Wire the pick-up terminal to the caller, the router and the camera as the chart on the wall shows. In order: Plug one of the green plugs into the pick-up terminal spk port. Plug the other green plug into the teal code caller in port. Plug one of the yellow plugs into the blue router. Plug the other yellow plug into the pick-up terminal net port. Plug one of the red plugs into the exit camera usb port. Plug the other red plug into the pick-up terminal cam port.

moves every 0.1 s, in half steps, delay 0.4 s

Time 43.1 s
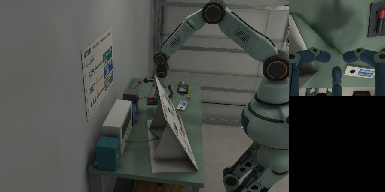C526 R530681603505600502562495579026t500479633i518510633m482510633e583554580

R511536488500484500500
R516552483500478500500
R516560483500476500500
R513558486500482500500
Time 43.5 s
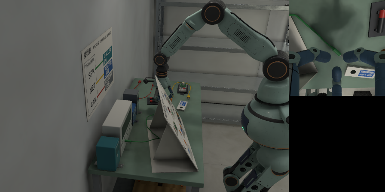C526 R531682602505600502560495580026t500479633i518510633m482510633e582555580

R507548493500488500500
R503538496
R500528498
R500514500
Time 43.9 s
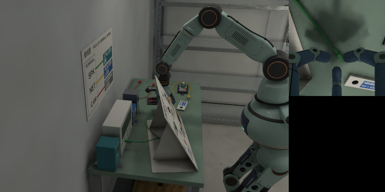C526 R534694599505600503547495588026t500479633i518510633m482510633e578561580

hold
hold
hold
R500504500t500505500i496497500m505497500
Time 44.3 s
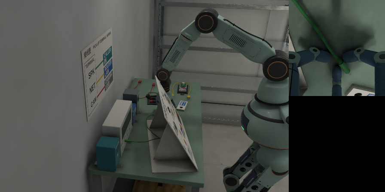C526 R534700598505600503545495589026t500480632i518510633m482510633e576565581

hold
Ri496497500
Rt500503501i496498500m505497500
Rt500503501i496498500m505498500
Rt500503501i496498500m505498500
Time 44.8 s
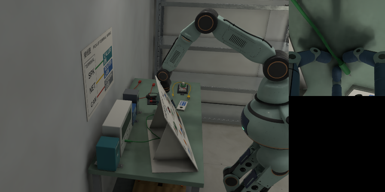C526 R534700598504600503545496589019t500483632i515509632m485509633e576565581

Rt500504501i500501500m500501500
Rt500504500
Rt500504500
Rt500504500
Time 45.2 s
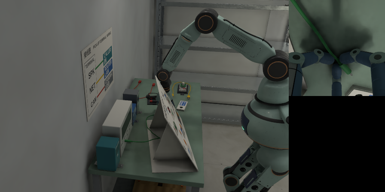C526 R534700598504600503545496589011t500487632i512507633m488506633e576565581

Rt500504500
Rt500504500
Rt500504500
Rt500505500
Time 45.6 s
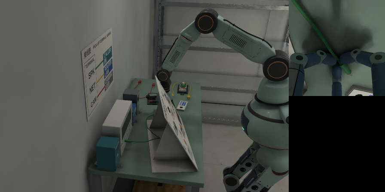C526 R534700598504600503545496589009t500491632i513508632m488507633e576565581

Rt500501499i499498499m502499499
Rt500503497i494495496m507496496
Rt500506495i490493493m511494493
Rt500507495i489492493m511494493
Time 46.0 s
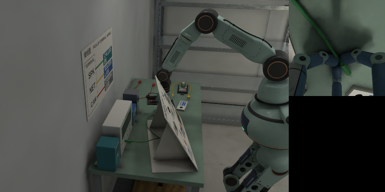C526 R534700598504600503545496589007t500495632i513509633m488507633e576565581

R500500500
R500494500t500504498i493495496m505498497
R500488502
R500476502t500505497
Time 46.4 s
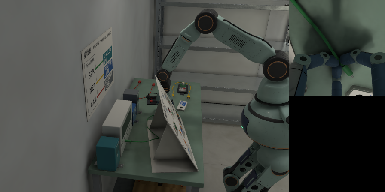C526 R534701599504600503545495589002t500496631i511508631m492504631e576565581

R500466500m505497496
R500456498
R500454498
R500470500
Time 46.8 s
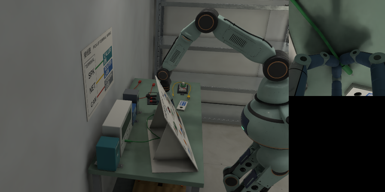C526 R534698599504600503545495589002t500496632i512508632m492504631e577563580

hold
hold
hold
R486474497494496499500t500506496i491494494m507497495
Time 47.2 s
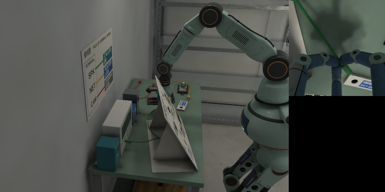C526 R534689599504600503545495589002t500496632i512508632m492504631e580557579

R470448496486492497500t500508494i488492491m510495493
R453436493476486495500t500509494
R441436490471482494500t500510493i486491490m512494491
R431436486468480496500t500511492i485490488m513493489
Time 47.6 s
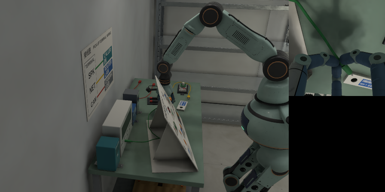C526 R533688598505600501544497590002t500496632i512508632m492504631e581557579

R432438483467480500500t500512490i483489486m515492487
R432438481467478502500
R433436477469478504500
R433434468470478506500t500512491
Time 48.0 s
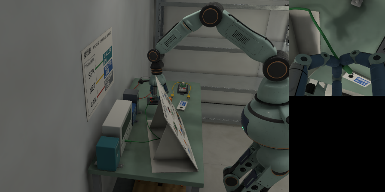C526 R521673596509598483533513594000t500497632i510508632m493505631e580559581

R436432461473476511500
R447430451480476517500
R455426440488478520500m515491487
R471424429499480524500
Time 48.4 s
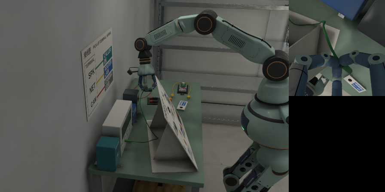C526 R506658590512592462516536592000t500497631i510508632m493505631e575570584

R489428422509482526500
R504432419517484528500t500510492i486490488m513492489
R513442423521486527500t500509493i488491490m511493491
R521446423526488525500t500509494
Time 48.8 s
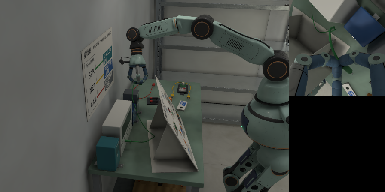C526 R496643577506590456495544590000t500497631i510508632m493505631e574568579

R527450424528488522500t500508494i489491491m510494492
R530452422528490522500t500509493i488491490m511493491
R530454420529490520500t500509494i489491491m510494492
R533454417531488518500
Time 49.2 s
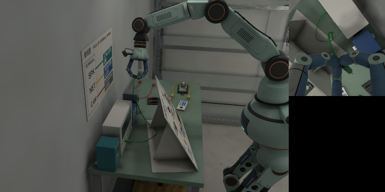C526 R498630560491595470477527593000t500497631i510508632m493505631e586546566

R535454413531486516500
R534454409528484514500
R531456406526480511500
R528462401525476507500
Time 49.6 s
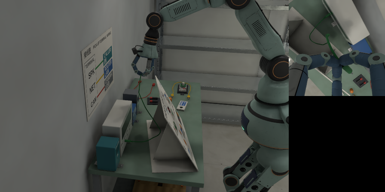C526 R505620543478597491466501594000t500497632i510508632m492505631e601531554

R521474402524472503500
R507502412519470498500
R492532429512468492500
R476560448507466487500
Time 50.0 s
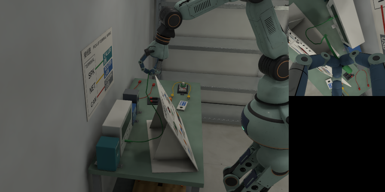C526 R512610523469595507453478586000t500497632i510508632m492505631e611526545

R466582465503464484500
R460594478501466486500t500509493i488491490m511493491
R460598484498466487500t500511492i486490488m513492489
R462602484498464489500t500512491i485489487m514491488
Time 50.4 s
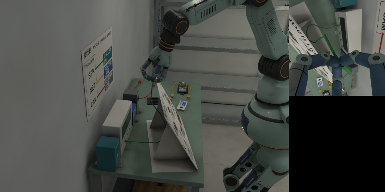C526 R511616507471595510433473569000t500497632i510508632m492505631e604532537

R465600483500464492500t500512490i484489486m515491487
R471594482502464492500
R476586479503464494500
R482582476505462497500t500511492i486489488m513492489
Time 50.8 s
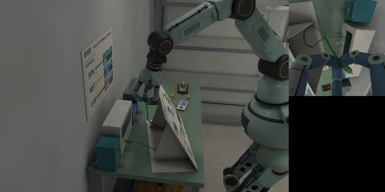C526 R503637503480598504415481549000t500497632i510508632m493505631e590544532

R487576473504462499500t500509494i489491491m511494492
R490570469504462501500
R492570468506462501500m510494492
R494570466508464502500t500506496i492493494m507496495
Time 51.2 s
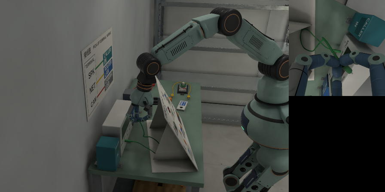C526 R498657498484599501404485523000t500497632i510508632m493505631e580558528

R495574464508464502500t500504498i495495497m504498498
R496578467508464502500t500503498i496495497m503498498
R498578471507468504500
R498570481506480503500t500504497
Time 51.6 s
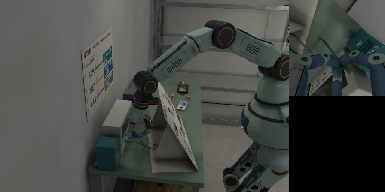C526 R496672491484599501401484494000t500497632i510508633m492505632e575570523

R500554490502490502500
R499528496
R500510500500498500500
hold
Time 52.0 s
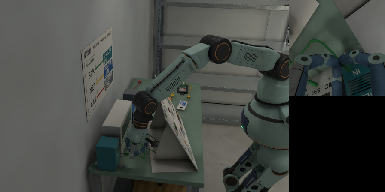C526 R495689485483598503406484471002t500496633i511507633m492505632e572583518

hold
R495498503501502506500
R491496504502504511500
R491496502502504511500
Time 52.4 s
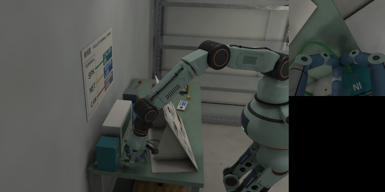C526 R495693484482598503406484469002t500496633i511507633m492505632e572585517

R493498503500502508500
R496500501501500506500
hold
hold
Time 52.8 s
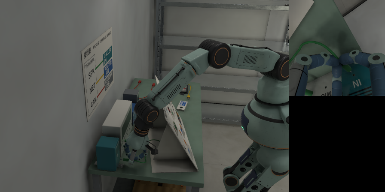C526 R493692485477597504407479471002t500496633i511507633m492505632e572584517

hold
R498498500
R496500501
R494500501
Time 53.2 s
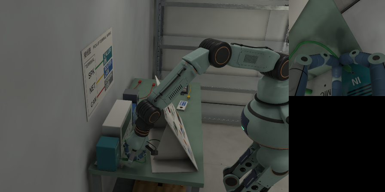C526 R493692485474596504407476470002t500496633i511507633m492505632e573583517

R494500501
R493500503
R493500503500502500500
R492500500498508500500
R490500500496512501500
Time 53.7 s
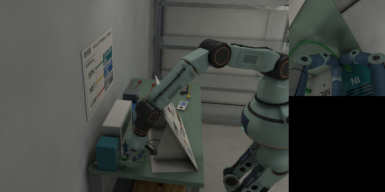C526 R492692485474596504407476471002t500496633i511507633m492505632e572584517

R487500502496514501500
R485500503496514501500i494496496m505497497
R485500503496514501500t500507496i493496495
R485500501496516501500i492496495m506497496
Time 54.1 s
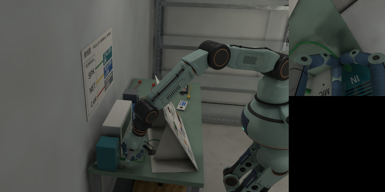C526 R490692485474597504406476476002t500496633i511507633m492505632e572586517

R484498501496516501500t500508495i491496494m506497495
R481500502496514501500t500509494i490496493m507496494
R479500504498510502500i489497493m508496494
R477500504498506502500
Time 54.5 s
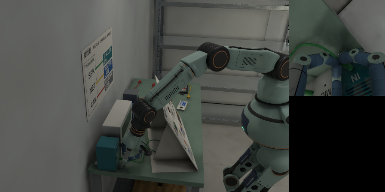C526 R489692485474597504404475487002t500495634i512505633m492504632e571588517

Rt500507496i488502495m506497496
Rt500506497i489504497m503498498
Ri489504496m504498497
Rt500507496i488504495m505497496
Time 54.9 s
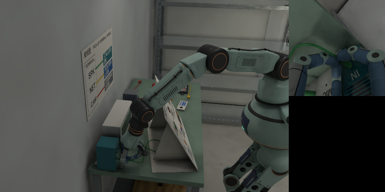C526 R487692486475597505403475494004t500495633i516499633m493504632e570590518

Rt500508495i487503494
R486500499i486503494m506497495
R482500500t500509494i485502493m507496494
R480502500
R478500500t500511494i484502492m508496494
Rt500512493i483501491m509496493
hold
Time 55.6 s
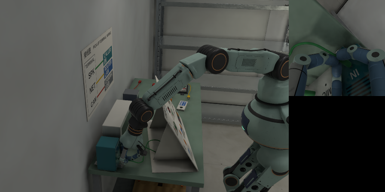C526 R486692486475597504403475494004t500494633i516499633m493504632e570591518

Rt500513492i482501490m510495492
hold
Rt500514491i481500489m511494491
Ri480500488m512494490
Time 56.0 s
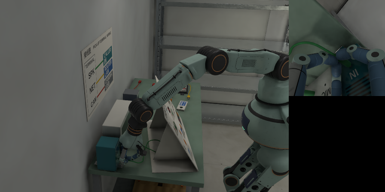C526 R486692486475597504403475494005t500493633i516498633m493503632e570591518

R477500502t500515490m513494489
R475500501i479499487
R473500503t500516489i478499486m514493488
R471500502
R469500502t500517489i477499485m515493487
Rt500518488i477499484m516493486
hold
Rt500520486i476499484m517493484
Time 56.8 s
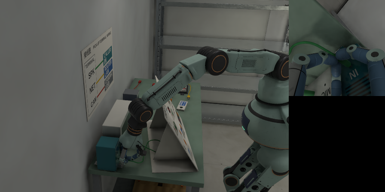C526 R486692486475597504403475494005t500493633i516497633m493502632e570592518

hold
Rt500521485i475499483m518492482
R471500502
R469498504t500522484i474499482m519492481
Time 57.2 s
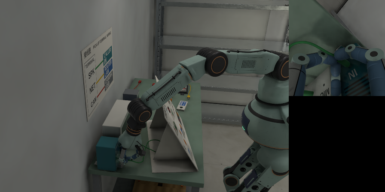C526 R485692486475597505403475495005t500492634i516495631m493501632e570593518

R467498504
R465500503t500523483i473499481m520491479
Rt500521484i474499482m519493480
Rt500519487i477501486m516494484
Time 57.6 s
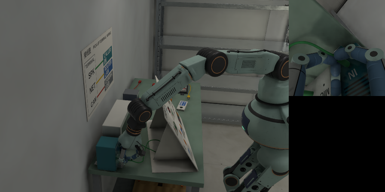C526 R485692486475597505403475495005t500492634i516495631m493501632e570593518

R469500502t500517489i480503489m513496487
Rt500514492i483504493m510498491
R473500501t500512494i486506496m506500494
R482500498i486506495m507500493
R494502497
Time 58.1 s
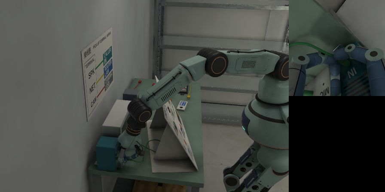C526 R484692486474596505404474496005t500492634i516495631m493500633e570593518

R507502495t500514492i484505493m509499492
R511500494t500511493i487501494m507498493
R509500494t500501496i492501496m502500496
Rt500489498i500504499m494503499
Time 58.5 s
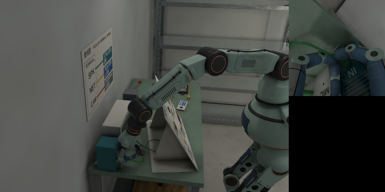C526 R485692487473596504404474496005t500493634i516496631m493502632e570591518

Rt500484500i504505500m490505501
Rt500484501i504506500
R500500498t500488501i502508501
Rt500492501i499505501
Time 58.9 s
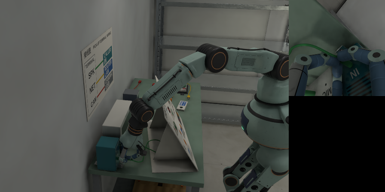C526 R486692486474596504404474495005t500494631i516501632m492505630e570589518

hold
Rt500500501
Rt500504500
hold
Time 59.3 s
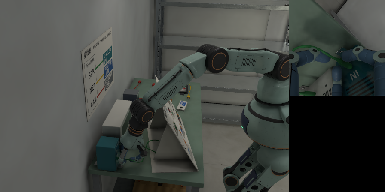C526 R487692486474596504404474495026t500477632i518509632m483510633e571589517

hold
hold
R505470497498500502500t500498500i503502500m497501500
R510440492495500503500
R514412489489500506500t500498500
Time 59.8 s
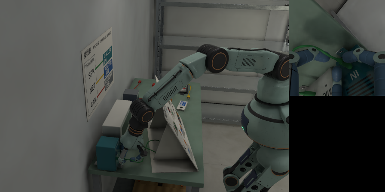C526 R487692486474596504404474495025t500479633i517510633m483510633e571589517

R515400487484500509500
R512394490481500513500
R511390498479498514500
R512392513481494515500
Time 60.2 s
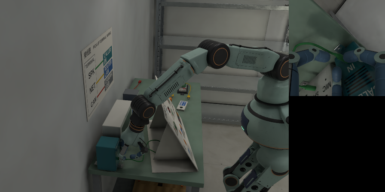C526 R488683484472596501404472495029t500478633i519511633m481511633e574577519

R513398527487490514500
R516406544495486515500
R516412562501484516500
R519426577507484514500
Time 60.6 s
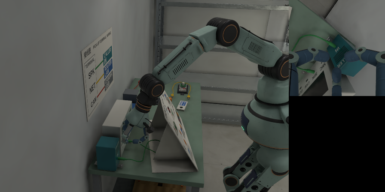C526 R491660483463592487407462499030t500477633i520512633m480511633e582556526

R519438589514482511500
R518452593518480510500
R518460595523480509500
R521466602525480507500
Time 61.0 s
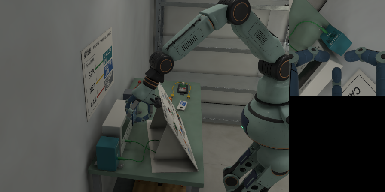C526 R494640494454586480413451491030t500477633i520512633m480511633e593540536

R522472604527480505500
R521478602528482503500
R520480606530480502500
R522484604531480500500
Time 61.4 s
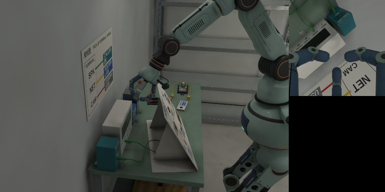C526 R498629515450585485420448470030t500477633i520512633m480511633e603531546

R522488604529480500500
R524492607529480498500
R523494609529480498500
R524498607529480496500
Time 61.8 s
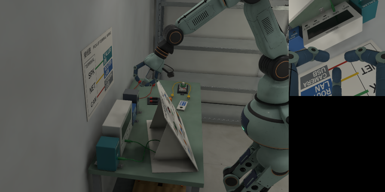C526 R503624538449586495428454448030t500477633i520512633m480511633e610526552

R526500607530480494500
R527506603528480493500
R527508603528480493500
R529510603526480491500
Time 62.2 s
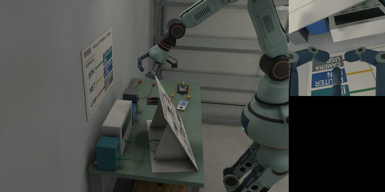C526 R508623561450586505438467429030t500477633i520512633m480511633e614524558

R530512606525478489500
R532516604523478486500
R532522604523478486500
R535526601521478486500
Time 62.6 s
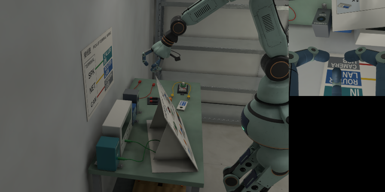C526 R513624584452587514449486415030t500477633i520512633m480511633e616524562

R538530597518478483500
R540536596514478480500
R541542594512478480500
R543546590508478479500
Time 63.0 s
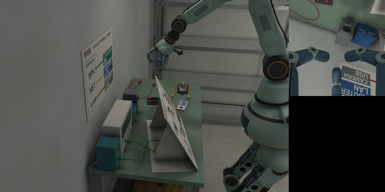C526 R520628607457588521464505407030t500477633i520512633m480511633e614525568

R545550584504478478500
R547558583502476478500
R548562579500478478500
R549566573496478477500
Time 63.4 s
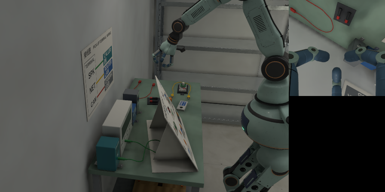C526 R529636628466591523482517403030t500477633i520512633m480511633e610529578

R548572567492478478500
R547576560490480480500
R548582556488482479500
R545584550488484479500
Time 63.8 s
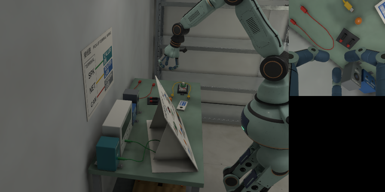C526 R540649645478596518502519402030t500477633i520512633m480511633e605538591

R539582538487486481500
R528570524490492488500
R516552513495496493500
R506528503498498498500
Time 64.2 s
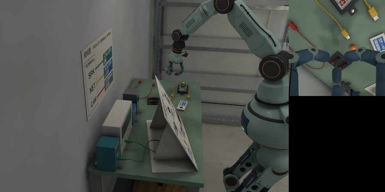C526 R551667658492599507519508402030t500477633i520512633m480511633e600552605

R502510500
R500500500
hold
hold
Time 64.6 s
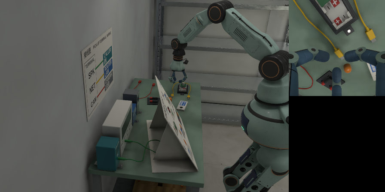C526 R556680663500600500526500403030t500477633i520512633m480511633e598561612

hold
R493518496500498500500
R483538495500494500500
R475556493500494500500
R473562493500494500500
